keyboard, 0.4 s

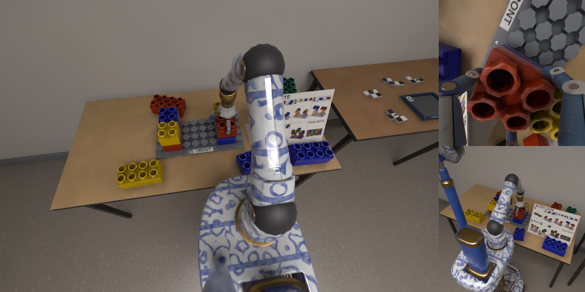R 36 724 557, 0 100 0, -14 0 99, 109, tips 0 -60 147, 57 32 147, -54 31 147. Base. Head -8 60. Camera 859, 0 87 50, 100 0 0

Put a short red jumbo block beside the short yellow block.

> f10 x15
